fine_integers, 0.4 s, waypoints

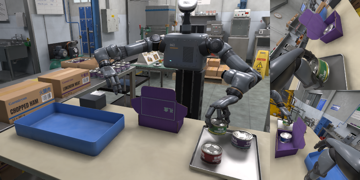R 716 -135 1017, 3 26 -97, 66 72 21, 90, tips 17 -6 124, 28 100 125, 6 100 125, -13 40 67. L 654 365 921, 31 10 -95, -69 71 -15, 69, tips 16 -6 124, 28 -91 125, 6 -91 125, -13 -41 58. Base. Camera 1543 490 1371, -80 -50 -32, -52 85 -2
71633,-13527,101720,-10917,-28539,-3882,8953,1699,-624,12361,2841,9950,12469,560,10008,12457,-1309,4016,6687,65392,36479,92097,-10905,25945,-405,6904,1615,-565,12406,2759,-9101,12517,560,-9137,12479,-1339,-4129,5790,0,0,0

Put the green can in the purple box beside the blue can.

71568,-13562,101765,-10939,-28552,-3910,8947,1693,-709,12386,2860,9947,12469,560,10039,12456,-1297,4017,6679,63705,30752,96548,-11069,25874,-387,5407,1770,-2751,12283,2673,-8156,12549,560,-8071,12387,-1327,-4139,5767,-5,0,3
